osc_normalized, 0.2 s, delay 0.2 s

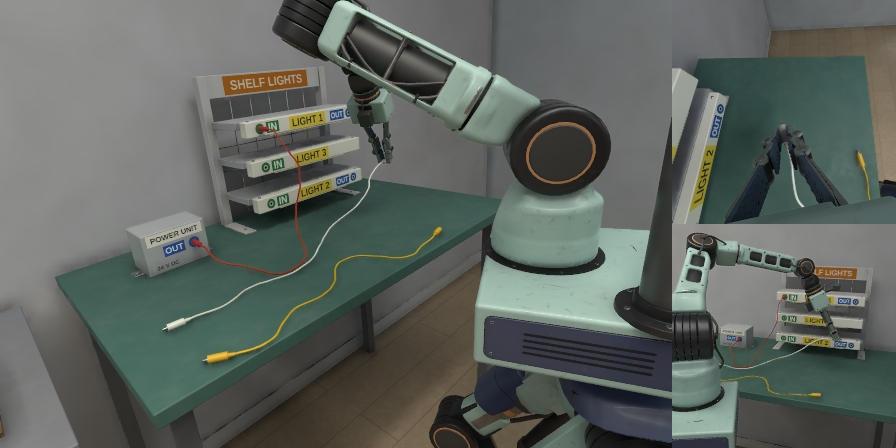R 401 -462 977, -3 -47 -88, -100 7 0, 12. Base. Camera 61 579 1193, 41 -84 -34, -91 -40 -9

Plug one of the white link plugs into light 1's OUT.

[0.053, -0.092, 0.122, 0.004, 0.004, 0.226, 1.00, 0.000, 0.000, 0.000]
